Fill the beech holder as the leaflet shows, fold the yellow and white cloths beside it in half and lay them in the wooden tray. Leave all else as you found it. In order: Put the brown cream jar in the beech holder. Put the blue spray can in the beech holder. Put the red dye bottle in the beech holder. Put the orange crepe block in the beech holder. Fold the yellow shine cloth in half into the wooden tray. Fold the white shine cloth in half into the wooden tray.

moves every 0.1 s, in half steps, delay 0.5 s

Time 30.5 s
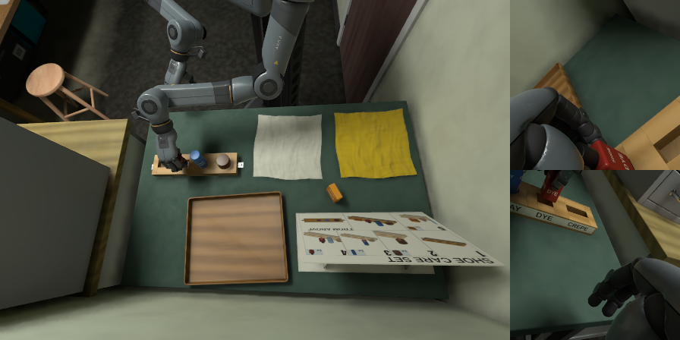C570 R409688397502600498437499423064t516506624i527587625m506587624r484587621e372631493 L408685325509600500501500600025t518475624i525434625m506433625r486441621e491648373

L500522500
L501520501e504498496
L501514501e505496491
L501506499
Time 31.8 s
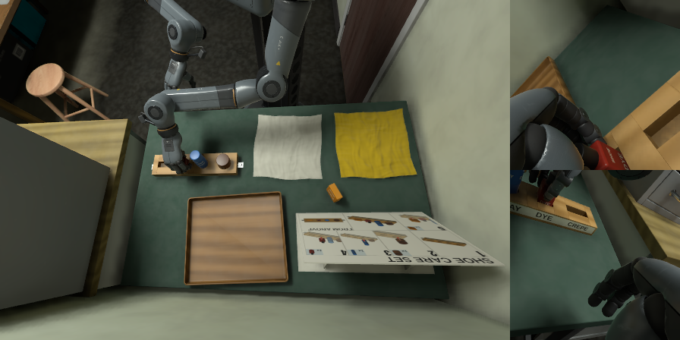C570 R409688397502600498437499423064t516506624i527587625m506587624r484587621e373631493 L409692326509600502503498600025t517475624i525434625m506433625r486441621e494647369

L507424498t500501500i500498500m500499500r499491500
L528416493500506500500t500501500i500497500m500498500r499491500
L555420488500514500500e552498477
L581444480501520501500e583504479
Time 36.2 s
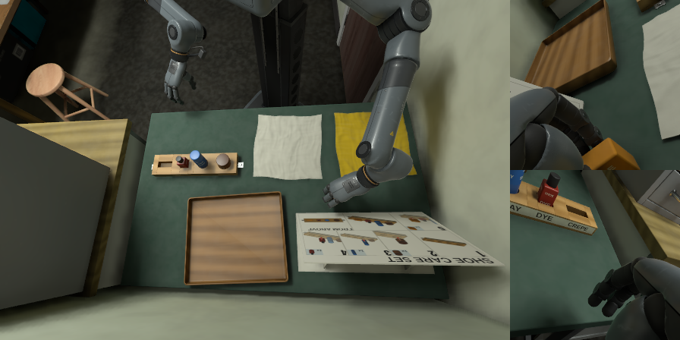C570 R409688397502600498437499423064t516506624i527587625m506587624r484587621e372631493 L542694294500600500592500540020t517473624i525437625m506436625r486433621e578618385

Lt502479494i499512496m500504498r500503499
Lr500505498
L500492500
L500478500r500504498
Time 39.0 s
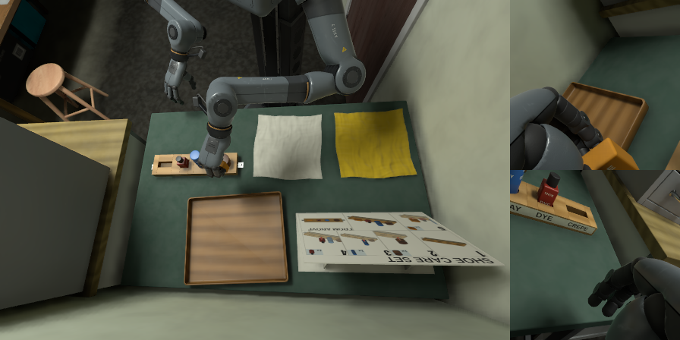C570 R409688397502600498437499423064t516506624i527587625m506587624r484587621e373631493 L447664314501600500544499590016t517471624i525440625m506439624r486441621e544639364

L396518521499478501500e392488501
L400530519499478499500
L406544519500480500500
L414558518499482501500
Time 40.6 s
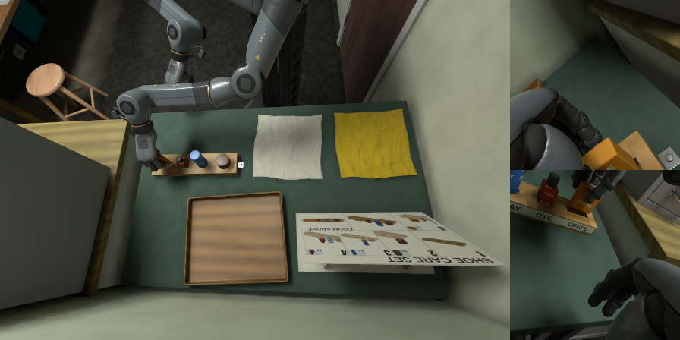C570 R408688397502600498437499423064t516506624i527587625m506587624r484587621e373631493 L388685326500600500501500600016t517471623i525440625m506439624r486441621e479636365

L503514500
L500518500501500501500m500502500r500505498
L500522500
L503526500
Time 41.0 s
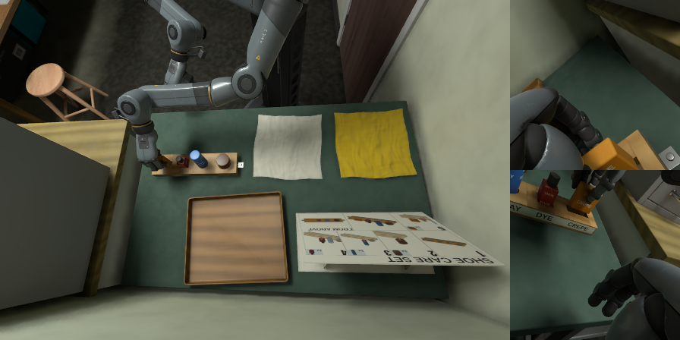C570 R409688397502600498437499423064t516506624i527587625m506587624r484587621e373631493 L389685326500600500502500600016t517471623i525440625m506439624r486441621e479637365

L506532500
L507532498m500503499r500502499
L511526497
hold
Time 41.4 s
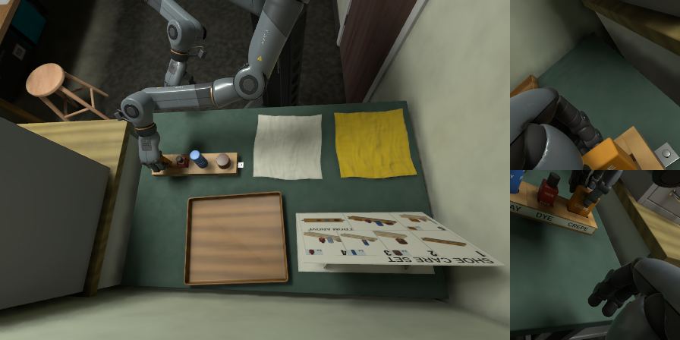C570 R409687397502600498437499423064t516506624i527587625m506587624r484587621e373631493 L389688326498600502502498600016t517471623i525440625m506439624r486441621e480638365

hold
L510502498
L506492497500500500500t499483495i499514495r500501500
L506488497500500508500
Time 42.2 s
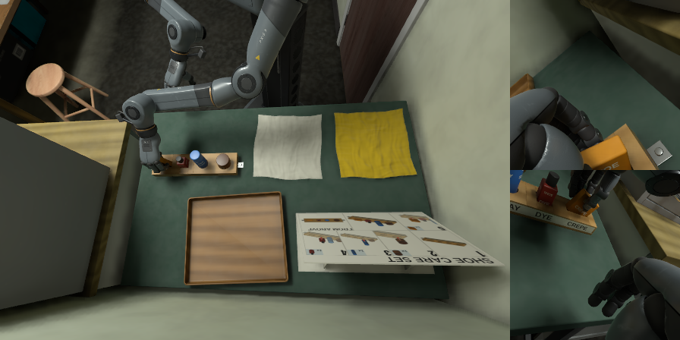C570 R408688397502600498437499423064t516506624i527587625m506587624r484587621e373631493 L388690326498600502503498600016t518470623i525439625m506438625r486442620e479638366

L511494500501500531500
L508494500499500524500
L506496503499500516500i499509497
hold
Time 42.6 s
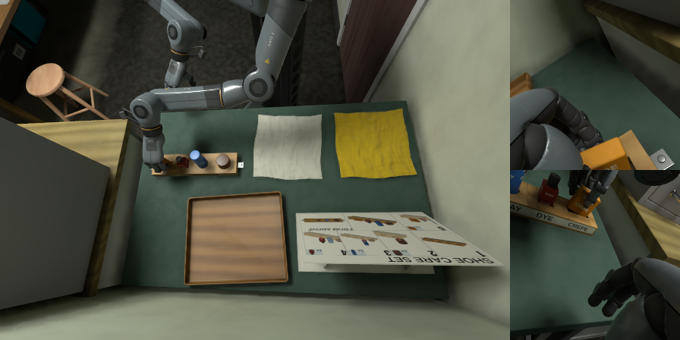C570 R409688397502600498437499423064t516506624i527587625m506587624r484587621e372631493 L389688326483598502503498600016t517471623i525439625m506437625r486441620e486641365

L500500500500500503500
hold
hold
L500500500503496497500
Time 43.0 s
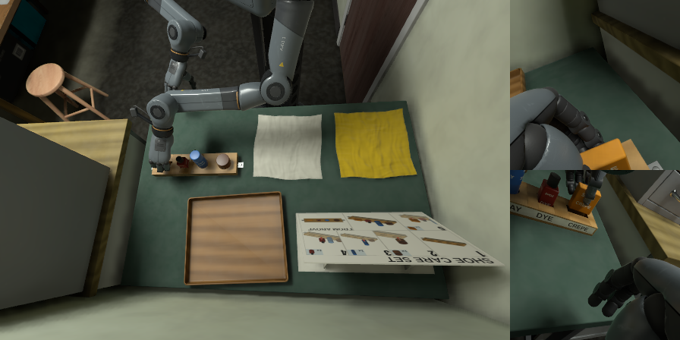C570 R409687397502600498437499423064t516506624i527587625m506587624r484587621e372631493 L390686326463593502503499600017t516472624i525440625m506437625r486441620e497645365

L499502499503494494500
L496502499504492493500
L497502500505492491500
L497502500505492491500t502487497r500502499
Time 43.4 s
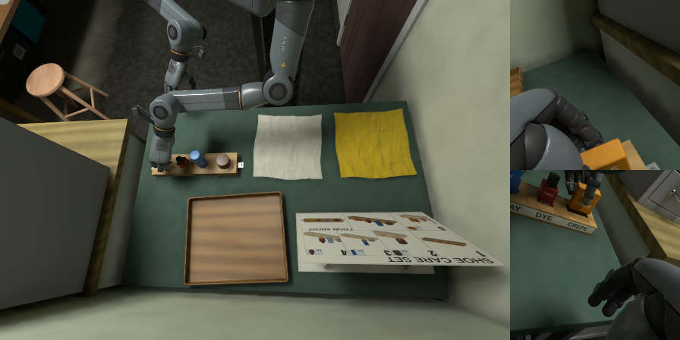C570 R408688397502600498437499423064t516506624i527587625m506587624r484587621e372631493 L390686326461592502503499600017t516472624i525440625m506437625r486441620e499646365

L500504500504494493500
hold
hold
hold
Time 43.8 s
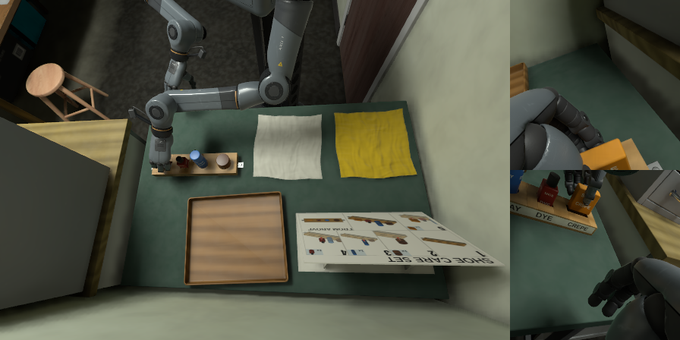C570 R408688397502600498437499423064t516506624i527587625m506587624r484587621e372631493 L390687326464593503499496600017t516472624i525440625m506437625r486441620e496646366

L499504501
L499510501
L499514501
L500518500
L501522499
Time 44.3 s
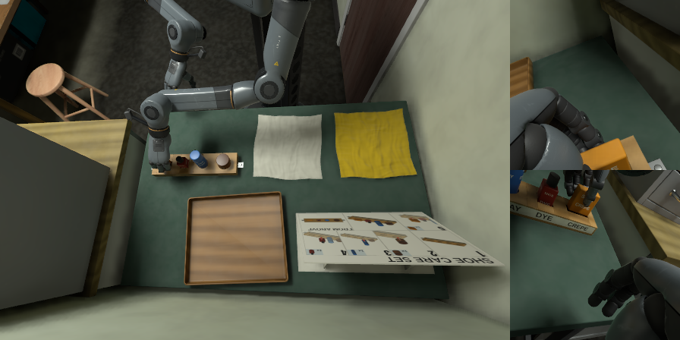C570 R409688397502600498437499423064t516506624i527587625m506587624r484587621e372631493 L390687326468595504495494600017t517472624i525440625m506437625r486441620e493645366

L501520499
L500512500
hold
Lt502485496i499510497m500504498r500501500
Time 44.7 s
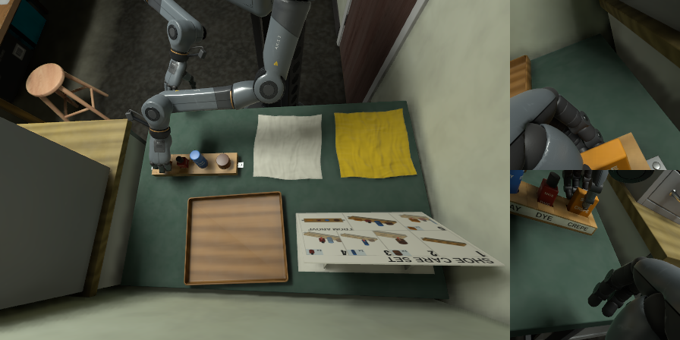C570 R408688397502600498437499423064t516506624i527587625m506587624r484587621e372631493 L389690326468595504495494600017t517472624i525440625m506437625r486441620e493645367

Lt502483495i499511496m500505497
Lt502487496i499509497m500504498
L500502500500500500500t500496499i500503499m500501500r500501500
L500500500t500501500i500499500m500499501r500499500
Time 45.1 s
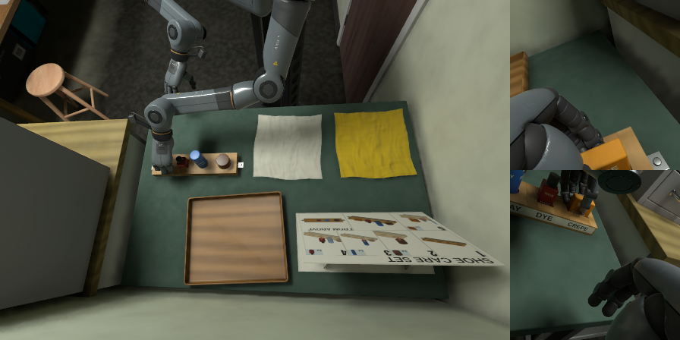C570 R409687397502600498437499423064t516506624i527587625m506587624r484587621e372631493 L389693326468595504495494600017t517472624i525440625m506438625r486441620e492645367

Lt500501500i500499500m500498500r500498500
L500498500t500502500i500498500m500498500r500497500
L500488500t500502500i500498500m500497500r500497500
L500474500t500505500i501493500m500494500r499494500
L500456500t500508500i501489499m500491499r499489501e504492487
L503440497t500505500e505490483
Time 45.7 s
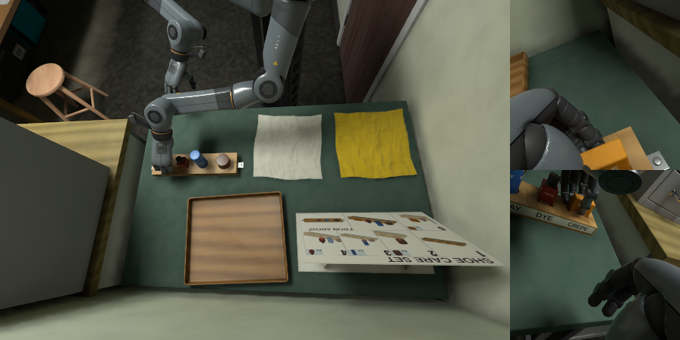C570 R409688397502600498437499423064t516506624i527587625m506587624r484587621e372631493 L389693326469595504495495600019t517473624i525438626m506437625r486440620e492645367

L517430488t500502500m500497500e512490481
L530430476i500499500r500498500e523492478
L551448460t500499500r500499500
L565470451
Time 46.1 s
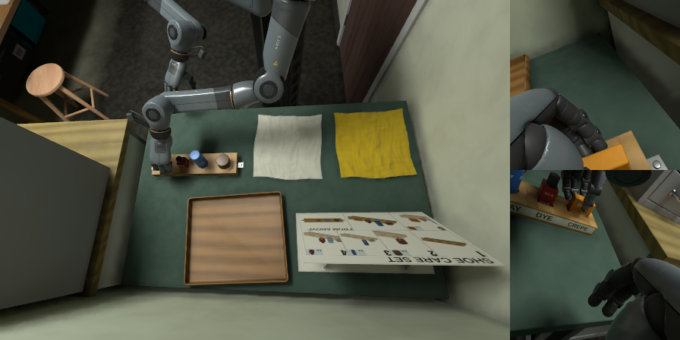C570 R409688397502600498437499423064t516506624i527587625m506587624r484587621e372631493 L389689326468595504495494600028t517477624i525433625m506431625r486435620e493645367

L563486450
L555492456
L540496469
L526498481
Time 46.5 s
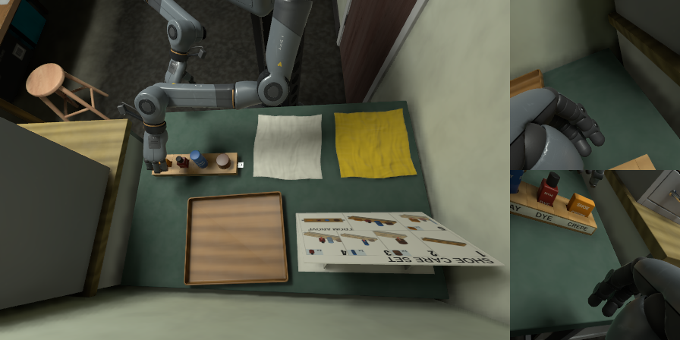C570 R408688397502600498437499423064t516506624i527587625m506587624r484587621e372631493 L394675322468595504495495600038t517481624i526426625m506427625r485427621e495643363

L511498491
hold
hold
B500500502
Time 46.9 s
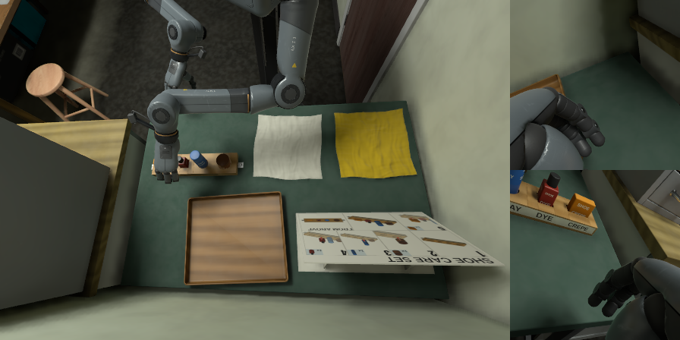C570 R409688397502600498437499423064t516506624i527587625m506587624r484587621e372631493 L407672312468595504495494600037t517480624i526427625m506427625r485427621e506643360

B500500507
B501500516
B501500526
L503500497 B501500534
R501500499 B501500541
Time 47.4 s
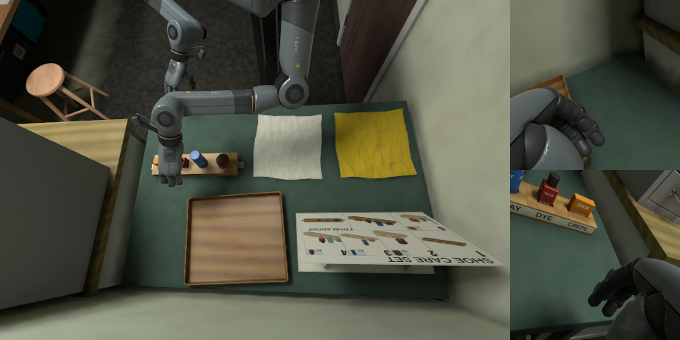C570 R408688397502600498437499423064t516506624i527587625m506587624r484587621e372631493 L409672310468595504495494600037t517480624i526427625m506427625r485427621e508643359

B501500548
L503500500 B502500554
B502500560
R501500499 B502500565
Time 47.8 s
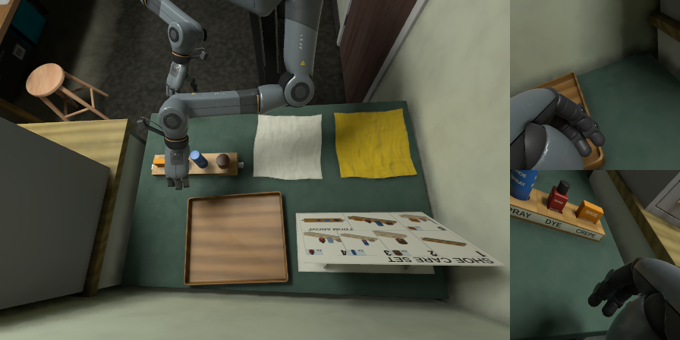C570 R411688393502600498441499419064t516506624i527587625m506587624r484587621e371631488 L416672306468595502490495599037t517480624i526427625m506427625r485427621e512643360

R501500499500498500500 B502500570
B503500575
B503500579
B502500581
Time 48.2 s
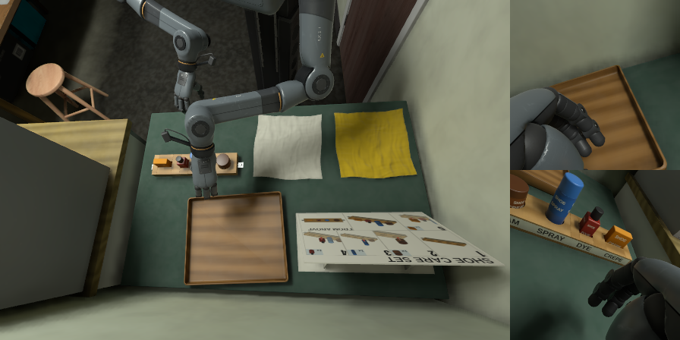C570 R421688383502600498453499411064t516506624i527587625m506587624r484587621e367631472 L439671297468595497475495597037t517480624i526427625m506427625r485427621e525643365

L501500501 B502500584
R501498501 B503500585
B503500585
L501500499 B503500584
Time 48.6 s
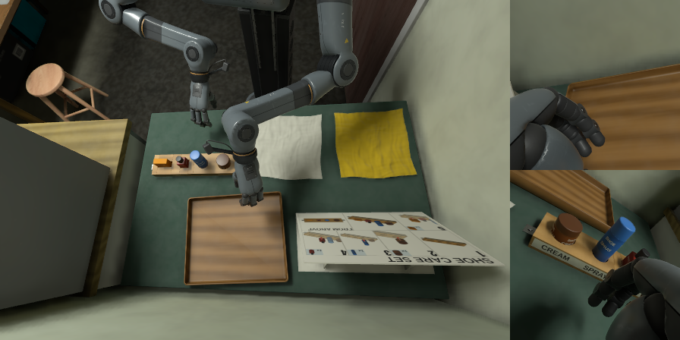C570 R438688370503600499474499403064t516506624i527587625m506587624r484587621e366631447 L473671291470595491455495589037t517480624i526427625m506427625r485427621e542643374

B503500583
B503500580
B502500577
B502500572
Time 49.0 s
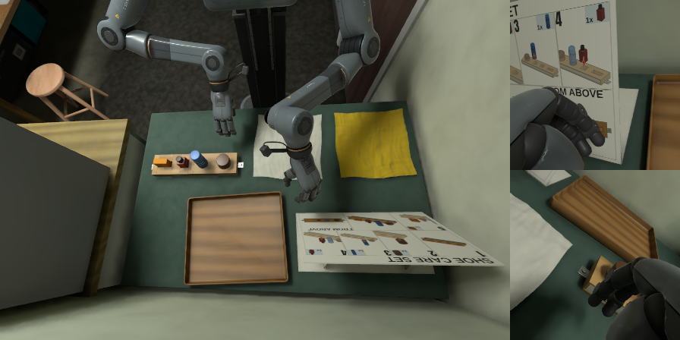C570 R460687361503600499499499400064t516506624i527587625m506587624r484587621e371631417 L514671292473595483435494576037t517480624i526427625m506427625r485427621e560643390

B502500568
L497500500 B502500562
B502500556
B502500549
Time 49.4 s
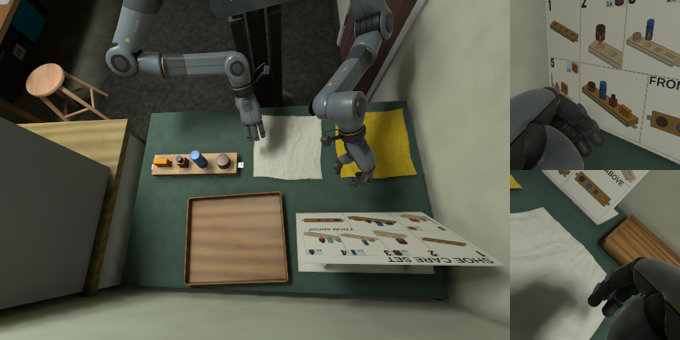C570 R483687356503600500523499403064t516506624i527587625m506587624r484587621e383631390 L552672303478595477418494558037t517480624i526427625m506427625r485427621e573643410

B502500542
R497500500 L499498499 B501500535
B501500527
B501500519
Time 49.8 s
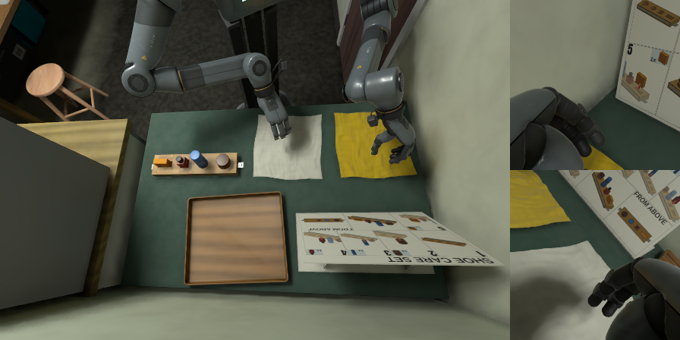C570 R502687358503600501542499409064t516506624i527587625m506587624r484587621e398631370 L580672320482595473409494540037t517480624i526427625m506427625r485427621e580643429

L497500500 B500500511
R499500499500502500500 L497500497
hold
hold
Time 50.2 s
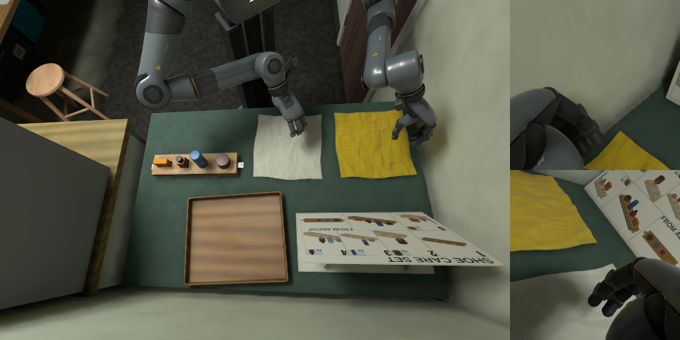C570 R513688360503600501553499415064t516506624i527587625m506587624r484587621e410631359 L595672332486595471404494529037t517480624i526427625m506427625r485427621e582643441

hold
hold
hold
hold
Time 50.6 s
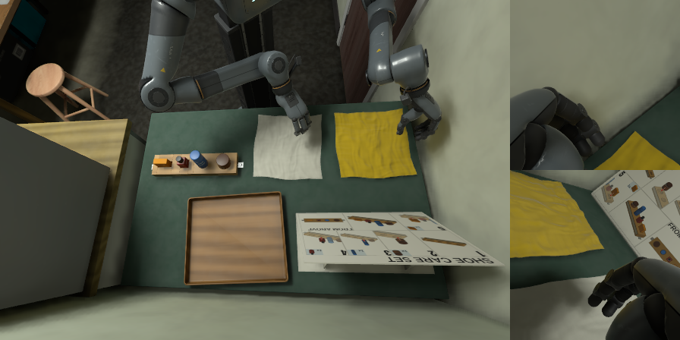C570 R515687361503600501554499416064t516506624i527587625m506587624r484587621e413631356 L599672335487595471404494526037t517480624i526427625m506427625r485427621e582643445

Le479514496
Le454528490
Le439532487
L499500499e436530484
Le434526482
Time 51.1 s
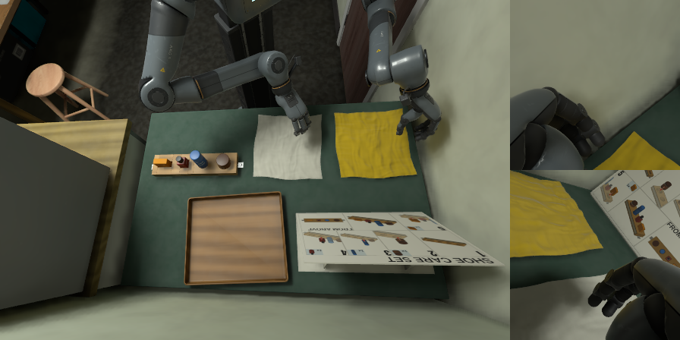C570 R515687361503600501554499416064t516506624i527587625m506587624r484587621e413631356 L598672334487595471404494526037t517480624i526427625m506427625r485427621e582643444

Le433520481
Le449512485
hold
hold
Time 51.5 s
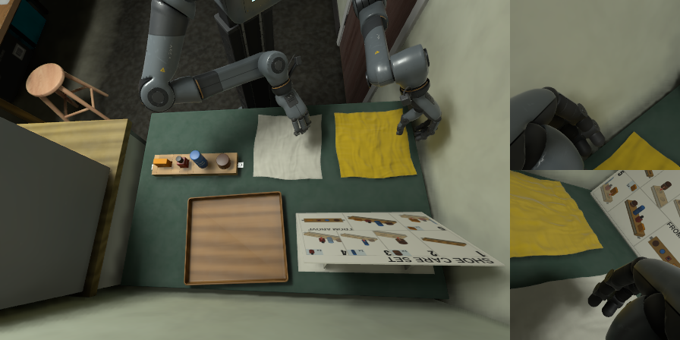C570 R515687361503600501554499416064t516506624i527587625m506587624r484587621e413631356 L598671334486595471404494526037t517480624i526427625m506427625r485427621e574648443

L501502501501504499500t500501500i500499500m500499500r500499500
L503506503503512497500t500506500i501494500m500494500r499493500e522498515
L504512504503520494500t500512500i501488500m500488500r499488500e538496524
R501500499t500497500i500503500m500503500r500503500 L506516505503526494500t500516500i501485500m500484500r499485500e535496527
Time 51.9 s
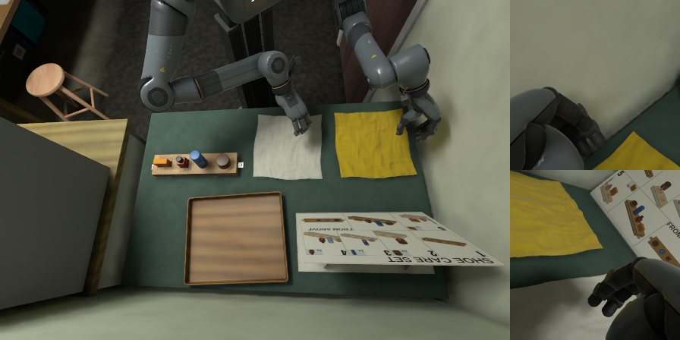C570 R515687361503600501554499416064t516506624i527587625m506587624r484587621e413631356 L598672334486595471404494526037t517480624i526427625m506427625r485427621e561652439

R513502495500504500500t500493500i501507500m500507500r499507500 L507520507505530494500t500515500i501486500m500485500r499486500e528496526
R527504489500506500500 L507522507505534491500i501491500
R546506480500512500500 L510524507505536491500
R566508471499516501500 L510524507505536491500
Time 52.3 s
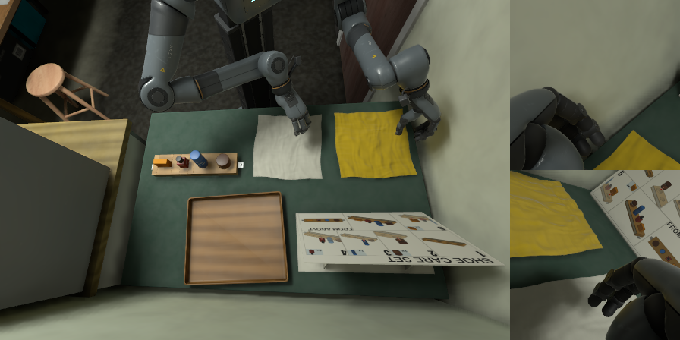C570 R515687361503600501554499416064t516506624i527587625m506587624r484587621e413631356 L598672335487595473405495530040t517481624i526425625m506425625r485425621e562652440

R582510465500520503500 L509524508505536491500
R591512462501522501500e602530497 L509526508505536491500
R595512460500524500500e605522499 L509524508507536490500
R593512459499524501500e605514505 L507522507507536490500
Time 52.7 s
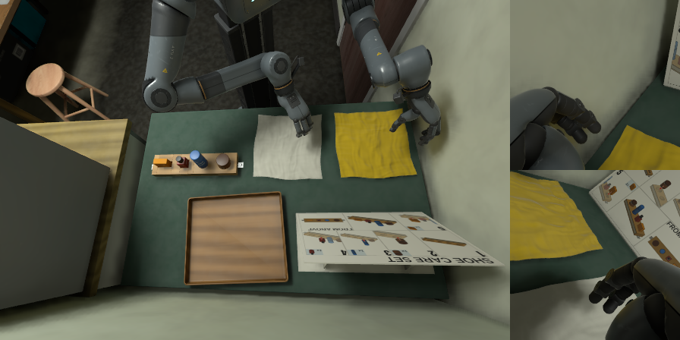C570 R518688360503600501552499415075t516501624i528592625m506593624r483593621e416633356 L600676336487597479413499550075t517499624i528407625m506407625r483407621e569651445

R584512463499522501500e598508509 L507522507507536493500
R573510469500518500500e581502510 L509524508507536493500
R553506476499514499500 L509524508505536491500
R533504485499508499500 L507522507505536491500
